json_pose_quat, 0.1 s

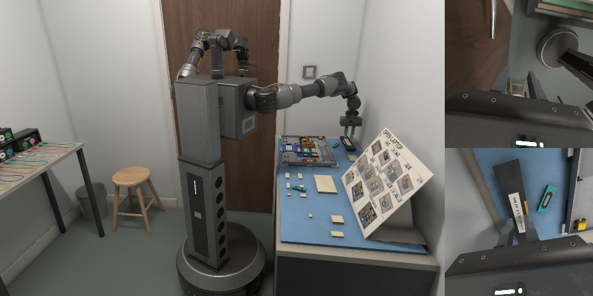R 617 -520 870, 1 0 -100, -44 90 0, 22. L 537 160 1123, 0 1 -100, -93 -37 -1, 38. Base. Camera -1061 -849 1509, 73 55 -40, 59 -81 -4
{"right": {"position": [0.617, -0.520, 0.870], "rotation": [0.004, -0.227, 0.974, 0.000], "gripper": 0.022}, "left": {"position": [0.537, 0.160, 1.123], "rotation": [0.003, -0.826, 0.563, 0.000], "gripper": 0.038}, "base": [0.000, 0.000, 0.000]}

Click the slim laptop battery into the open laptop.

{"right": {"position": [0.617, -0.519, 0.860], "rotation": [-0.001, -0.228, 0.974, 0.001], "gripper": 0.060}}
